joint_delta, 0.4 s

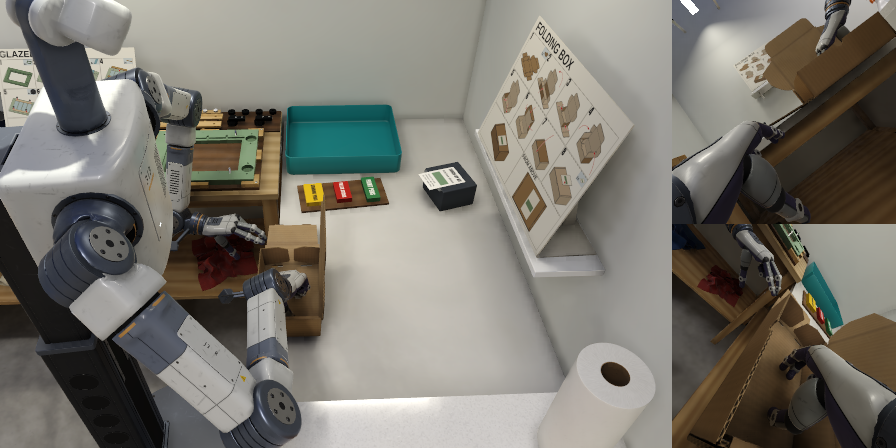R joints 44 29 -96 111 15 -46 17, 354 44 819, 26 -2 -97, 19 98 3, 53, tips 14 15 124, 25 87 126, 6 79 125, -10 40 65, -22 40 59. L joints 17 58 -117 83 87 87 -24, 249 326 744, 67 -22 -71, -67 22 -71, 96, tips 16 12 123, 24 -106 124, 6 -106 125, -10 -40 66, -21 -39 60. Torso joints 796. Base. Camera 328 -779 1854, 11 72 -68, 99 -15 1

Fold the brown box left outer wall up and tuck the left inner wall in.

R497498497488498502499469t501518498i498487499m500491498r500500496l501500497 L501501500503500498499500t500500500i500500500r500500500l500500500 B500500500
